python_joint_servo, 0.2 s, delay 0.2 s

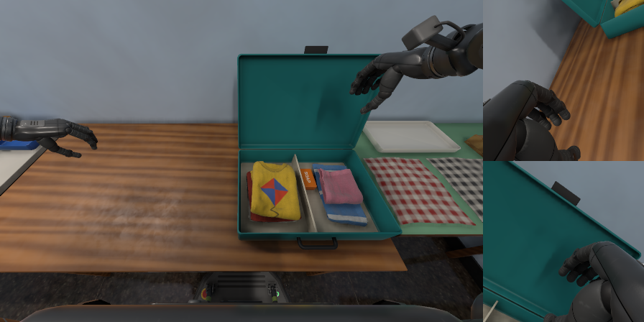R joints 85 68 -48 117 72 -85 45, 474 -298 367, 17 10 -98, 98 0 17, 52, tips 15 13 125, 21 81 125, 4 80 125, -12 81 121, -27 83 109. L joints 81 83 -77 71 135 -72 -74, 450 506 202, 13 -17 -98, -58 79 -21, 36, tips 15 -21 124, 21 -72 125, 4 -72 125, -13 -73 122, -28 -74 110. Torso joints 264. Base. Head 0 48. Camera 101 1 587, 62 0 -78, 0 -100 0
right.servo_j([1.490, 1.192, -0.837, 2.045, 1.265, -1.487, 0.792])
right.gripper.move(0.052)
right.move_thumb(0.015, 0.013, 0.125)
right.move_index(0.021, 0.081, 0.125)
right.move_middle(0.004, 0.080, 0.125)
right.move_ring(-0.012, 0.081, 0.121)
right.move_little(-0.027, 0.083, 0.109)
left.servo_j([1.409, 1.454, -1.341, 1.246, 2.355, -1.252, -1.288])
left.gripper.move(0.036)
left.move_thumb(0.015, -0.021, 0.124)
left.move_index(0.021, -0.072, 0.125)
left.move_middle(0.004, -0.072, 0.125)
left.move_ring(-0.013, -0.073, 0.122)
left.move_little(-0.028, -0.074, 0.110)
torso.move(0.264)
base.move(0.000, 0.000, 0.000)
head.move(0.001, 0.837)

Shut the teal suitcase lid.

right.servo_j([1.547, 1.102, -0.818, 1.954, 1.261, -1.505, 0.784])
right.gripper.move(0.049)
right.move_thumb(0.015, 0.015, 0.125)
right.move_index(0.021, 0.078, 0.125)
right.move_middle(0.004, 0.079, 0.125)
right.move_ring(-0.012, 0.079, 0.121)
right.move_little(-0.027, 0.082, 0.109)
left.move_thumb(0.015, -0.022, 0.124)
left.move_middle(0.004, -0.071, 0.125)
left.move_ring(-0.013, -0.072, 0.122)
